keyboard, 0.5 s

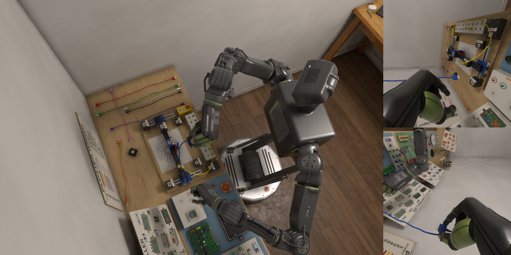R 27 820 289, -70 64 -33, 42 0 -91, 6, tips 16 31 124, 16 59 126, 7 45 64, -10 43 57, -21 41 52. L 48 1178 164, -66 74 -12, 18 0 -98, 12, tips 15 -28 124, 15 -66 126, 7 -43 74, -10 -40 66, -21 -39 60. Base. Camera 1424, 3 92 38, 100 -3 0

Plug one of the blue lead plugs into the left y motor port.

R> x6 L> d2 w10 q1 j1 z7 thumb 0 5 0 index 0 -5 0
